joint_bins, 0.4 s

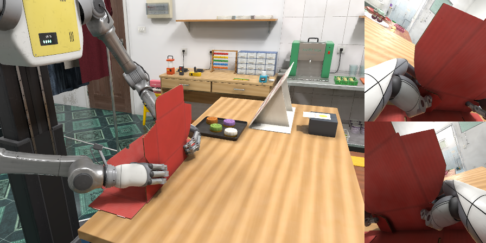R joints 5 30 -46 92 20 4 66, 547 -77 902, 17 87 -45, 97 -5 26, 0, tips 21 60 128, 24 73 135, 7 70 135, -12 67 131. L joints 9 33 -44 79 -26 17 131, 555 104 906, 3 -94 -34, -100 -4 0, 4, tips 18 -43 131, 24 -62 133, 6 -66 133, -11 -66 131. Torso joints 915. Base. Camera 943 -759 1366, -38 85 -35, 91 41 -1

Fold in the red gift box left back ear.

127 127 129 128 127 127 127 0 128 128 128 128 128 128 128 128 128 128 128 128 129 128 128 127 128 128 128 0 128 122 126 128 133 126 128 132 127 128 131 128 128 128 128 128
